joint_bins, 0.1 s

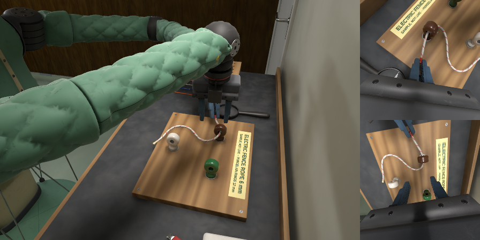R joints 101 24 -95 88 102 -86 148, 834 19 955, 0 7 -100, 100 9 0, 52. L joints 75 50 -72 106 88 -66 -11, 819 152 867, 24 -50 -84, -90 -43 0, 6. Torso joints 515. Camera 905 -557 1371, -22 77 -60, 96 27 -2

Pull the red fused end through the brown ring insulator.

130 129 129 130 130 126 129 136 131 131 124 136 117 121 156 0 128
